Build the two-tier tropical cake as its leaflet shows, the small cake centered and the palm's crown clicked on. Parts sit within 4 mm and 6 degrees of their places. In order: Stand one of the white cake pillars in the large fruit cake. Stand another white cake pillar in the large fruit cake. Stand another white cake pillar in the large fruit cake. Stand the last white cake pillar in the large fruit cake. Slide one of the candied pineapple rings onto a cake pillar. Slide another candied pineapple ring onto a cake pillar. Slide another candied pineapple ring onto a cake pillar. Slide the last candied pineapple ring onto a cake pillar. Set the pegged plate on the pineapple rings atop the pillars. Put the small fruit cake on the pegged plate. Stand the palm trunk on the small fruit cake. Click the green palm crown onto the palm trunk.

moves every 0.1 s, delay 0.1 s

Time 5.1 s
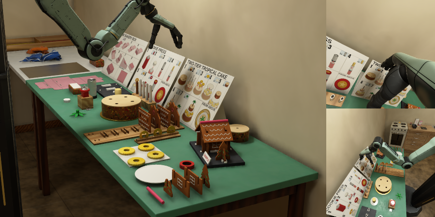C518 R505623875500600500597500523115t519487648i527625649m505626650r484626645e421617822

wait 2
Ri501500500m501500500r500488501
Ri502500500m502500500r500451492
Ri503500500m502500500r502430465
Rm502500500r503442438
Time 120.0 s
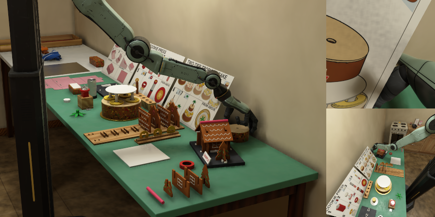C518 R585699784499600500600501497106t520492649i531617650m508618650r486548580e476610785

Rt500503501i500501500m500499500r500500499
Rt500508501i500499500m500498500r500500497
R500501500t500513502i500496501m500496500r500500496
Rt500513502m500495500r500500496
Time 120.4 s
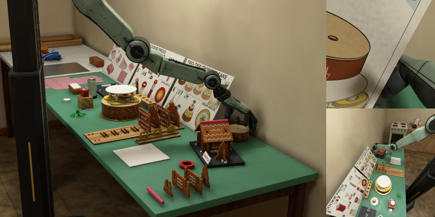C518 R585700784500600500600500497100t520496650i531615650m508615650r486548577e476610785

R501500500t500511501i500494501m500493500r500500497
Rr500500497
Rr500501497
Rt500510501i499494500m500494500r500501497
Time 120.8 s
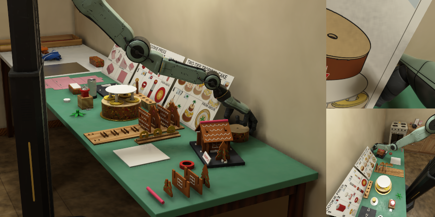C518 R586700784500600500600500497096t520498650i531613651m508613650r486549573e476610785

Rm500494500r500501497
hold
Rt500510501i500495501m500494500r500501497
hold
hold
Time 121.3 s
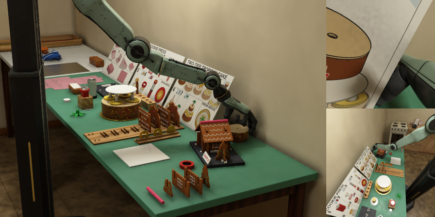C518 R586700784500600500600500497092t520500650i530611651m508611650r486550569e476610785

Ri500495500m500494500r500501499
hold
hold
Rt500510500
hold
Rt500510500i500495500m499495500
hold
Rt500512500i500493500m499492499
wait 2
Rt501513500i500493500m500493500
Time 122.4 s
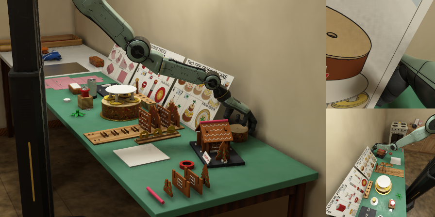C518 R586700784500600500600500497085t520504649i530607650m508607649r486551568e476609785

Rt501514500i500492500m500492500
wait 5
R500498500
hold
hold
R499492500
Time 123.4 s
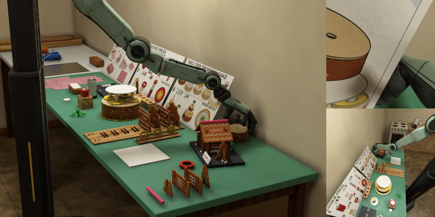C518 R586700784500600500600500497082t520505649i530606650m508606650r486551568e476609785

R499485500t500510501
R500477500
R499469499500499500500t499509501i500496501m500495500
R497461497500498500500t499509500m500496500
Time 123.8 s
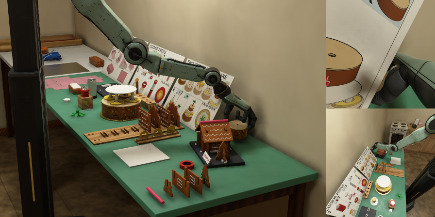C518 R585692784500600500600500497082t520504649i530606650m508606650r486551568e471614785

R493457494500498500500i501496500
R489453491500497500500t500508500
R485453490501497501500
R479454489501497501500
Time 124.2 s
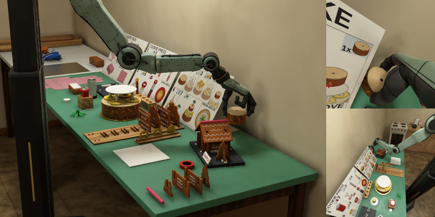C518 R582673781501600500600499501082t519504649i531606650m509606650r486551568e465618783

R473456489500497501500
R465462494500497501500
R459467501500497501500t501508500m499496499
R456475510
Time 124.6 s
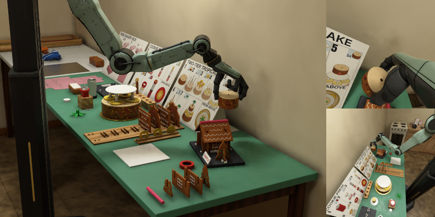C518 R568655777501600500600499505083t519504649i531606650m509606650r486551568e454624782

R455482519500497502500i500497500
R456488527500497502500
R458491531500497501500
R459494534500497502500
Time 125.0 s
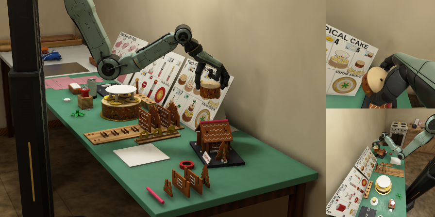C518 R549648787501600500600499509083t519504649i531606650m508606650r486551568e440631786

R460496536500497502500
R462497537500497501500
R462498538501497501500
R462498539501497501500
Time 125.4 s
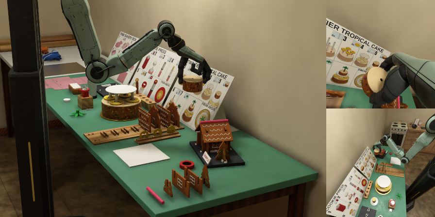C518 R531646803501600499599499513083t520504649i531606650m508606650r486551568e427634790

R462499539500497501500
R463499538500497501500
R463500538501497501500
R462500538501497501500
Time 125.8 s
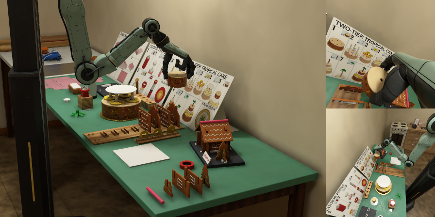C518 R515646820501600499599500517083t520504649i531606650m508606650r486551568e415636791

R461500537500497501500
R461501536500497501500
R460501535501497501500
R460502534501497501500
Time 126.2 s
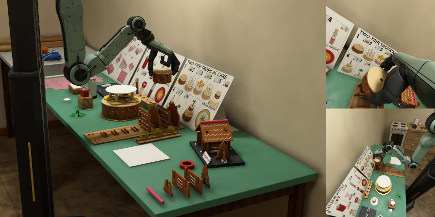C518 R497647837500600499598500521083t520504649i531606650m508606650r486551568e406636788

R461503532501497501500
R460503531501497501500
R460504530500497501500
R459505529500497501500
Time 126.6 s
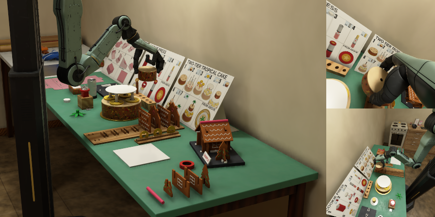C518 R480648851501600499597500525083t520504649i531606650m508606650r486551568e403636784

R458508527501497501500
R459510524501497501500
R460513521500497501500
R466516517
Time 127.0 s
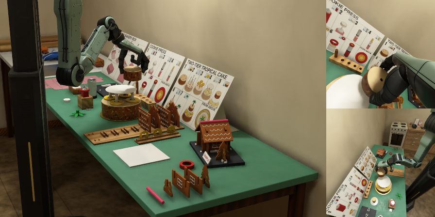C518 R462652862501600499596499529083t520504649i531606650m508606650r486551568e404636780

R474518512501498502500
R484517507501498502500
R492514503
R497509501500499501500
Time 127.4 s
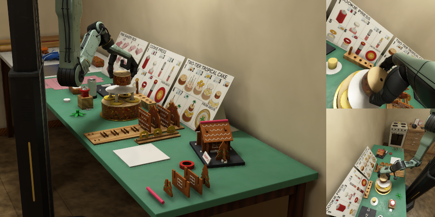C518 R452660867500600499595500531084t520504649i531606650m508606650r486551568e404636777

R499503500
hold
hold
hold
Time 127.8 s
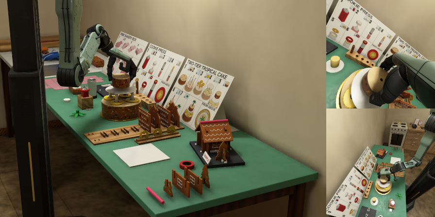C518 R451662867499600499595501532084t520504649i531606650m508606650r486551568e404636776

hold
R500500499
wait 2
R500499500
R500503500499500499500
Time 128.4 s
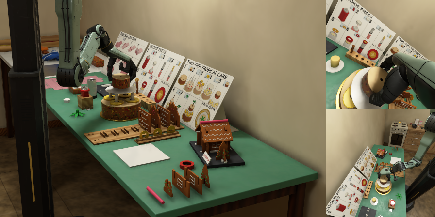C518 R451662867499600499595501532084t520504649i531606650m508606650r486551568e404635776

R500507500498500499500
R499507500
R500505500
hold
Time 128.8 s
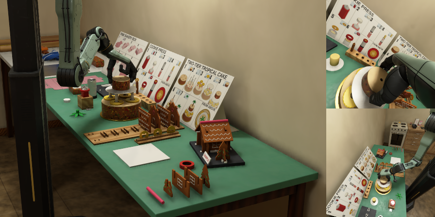C518 R451666867500600497595501532084t520504649i531606650m508606650r486551568e404635776

R500499500500500499500
hold
hold
R500500500t501507500i499497500m500497500
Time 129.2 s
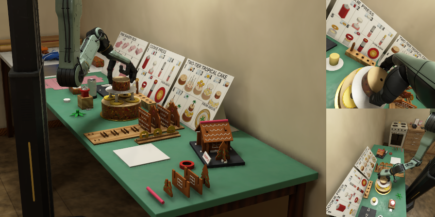C518 R451666867501600497595500531084t520504649i531606650m508606650r486551568e404635775

R500501499t500502500i500499500m500499500
Rt500499500i500501500m500501500
hold
Ri500501500m500501500
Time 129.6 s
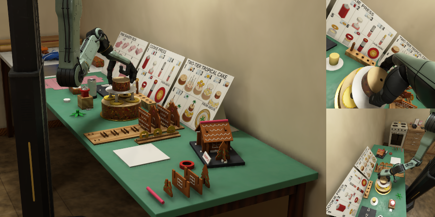C518 R451666867501600498595500532087t520502649i531608650m508608650r486551568e404635775

Rt500499500i500501500m500501500
Rt500497500i500503500m500503500
Rt499493500i500508500m500508500r500499503
Rt499491500i500510500m500510500r500498507
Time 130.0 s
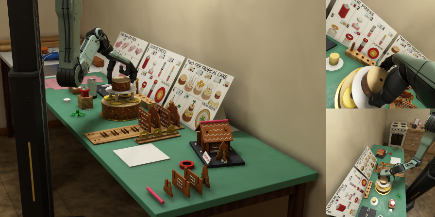C518 R451666867501600497595500532095t520498649i531612650m508612650r486551568e404635775

Rt500491499i500510500m500511500r500497508
Rt500495500i500506500r500499507
Rr500499505
R500499500
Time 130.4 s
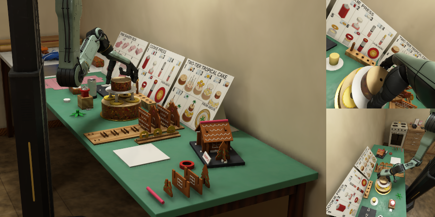C518 R451666867501600497595500531115t519489648i531623650m508623650r486549578e404635775

R500493500
R500487500r500500501
R500482500
R500479502t500503501i500498500m500498500
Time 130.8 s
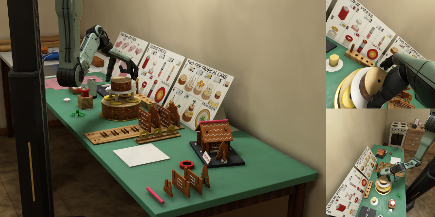C518 R451661867501600498595500532114t519489648i531623650m508623650r486548580e404636777

R503478512500498501500t500507501i500495500m500495500
R508480525500496501500t500510500i500492500m500491500
R512492537500495500500t500511500i500491500m500490500
R514506545500495500500t500509499i500490500m500489500
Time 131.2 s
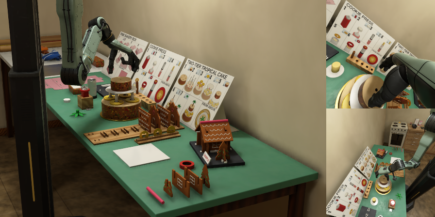C518 R454653877501600498593500536094t519500649i531613650m508614650r486548580e407636790

R514513547500495500500t500509500i500490500m500490500
R514514546501494500500t500509500i500490500m500490500
R514514546502494500500t500510500i500490500m500490500
R514515546502495500500t500510500i500490500m500489500
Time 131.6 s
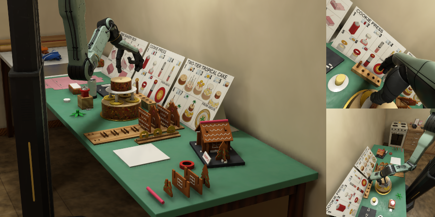C518 R461659898500600498590501544069t519512649i531600650m508601650r486548580e412635806

R514516546502495500500t500510500i500489500m500489500
R514517545502494500500t500510500i500489500m500489500
R512521541502494499500t500509500i500489500m500489500
R510524534502495499500t500509500i500494500m500494500
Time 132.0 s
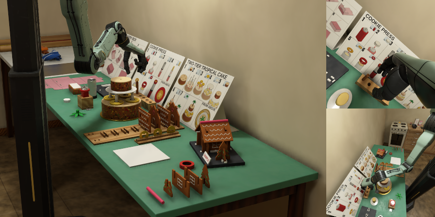C518 R467667918500600498586501552043t519524649i531586650m508586650r486548580e417631820

R506523521502497500500t500508500i500494500m500495500
R503519509502498500500t500503500m500496500
R501512503i500498500m500499500
Rt500504499i499496499m500497499r500500499
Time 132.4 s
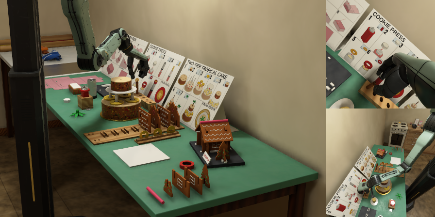C518 R469675924500600500584500555031t519530649i531580650m508581650r486548580e419630823

Rt500501500i500499500m500499500r501500500
Rt500502500i500499500m500499500
R500501500i500499500r500500501
R500507500t501500500i500499500
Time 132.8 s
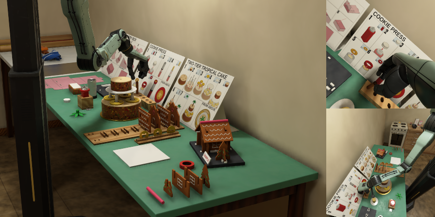C518 R469676924500600500584500555028t519532649i531579650m508580650r487548580e419630823

R499514499t500504499i500497499m500498499r500500499
R499518499t500501500i500499500m500499500r500501500
R499519500t500501500
R500517500t500504499i500498500m500499500r500500499
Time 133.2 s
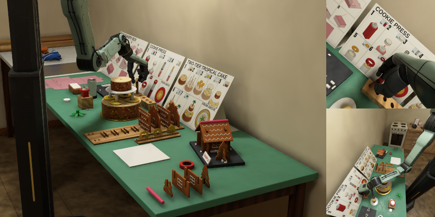C518 R469683924500600500584500555025t520534648i531577650m508579649r487549580e418630822

R500515500t500501500i500499500m500499500r500499500
R500512499t500503500i500496500m500496500
R500507500i500496500r500500501
R500503500t500503500i500495500m500496500
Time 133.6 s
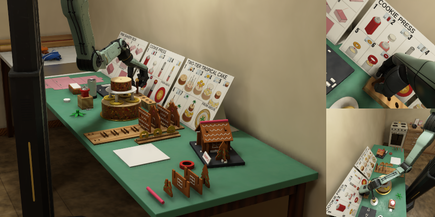C518 R469688924500600500584500555018t520537648i531573650m508575650r487548580e418630822

R500501500t500503500i500495500m500496500
Rt500503500i500495500m500496500
Rt500503500i500495500m500496500
Rt500503500i500495500m500496500
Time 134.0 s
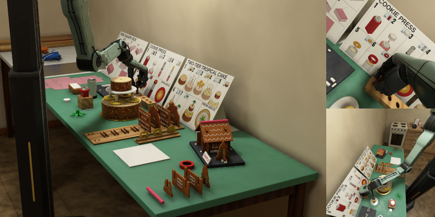C518 R469689924500600500584500555010t520540648i531567650m508571650r487548580e418630822

Rt500499500i500498500m500496500
Ri500500499m500495500
Rm500495500
R500498500i500499500m500501500
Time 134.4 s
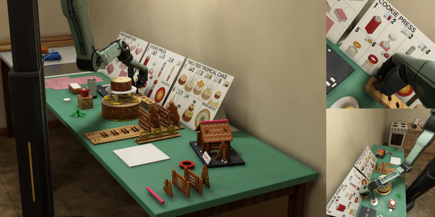C518 R469689924500600500584500555008t520539649i531566650m508565650r487548580e418630822

R500491500t500505499i499497500m500500499r500500499
R500483500t500507499m500499499r500500496
R500477500t500505499
R500474499500499500500t500505499i500497499r500500496
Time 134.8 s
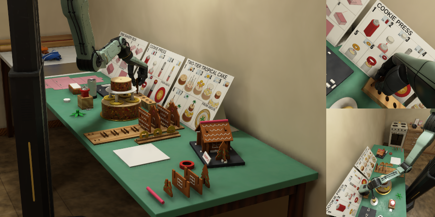C518 R469682924500600500584500555006t519541648i531566650m508566650r487548577e418630822

R499469497500494500500m500497499r500500497
R498466493499488500500t501506498i499496498m499497498r500500497
R496464486499485500500t501507498i499496498m499496498r500500497
R495463479500484501500t501508497i499496498r500501497
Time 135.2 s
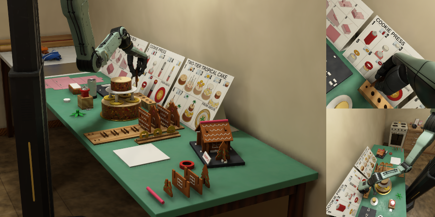C518 R468667921501600500574499567005t519541648i531565650m508566649r487548573e418631819

R493466473500483501500t501509498r500501497
R491470469499483500500i499495499r500501497
R490474466499484500500r500501497
R489477464499483501500
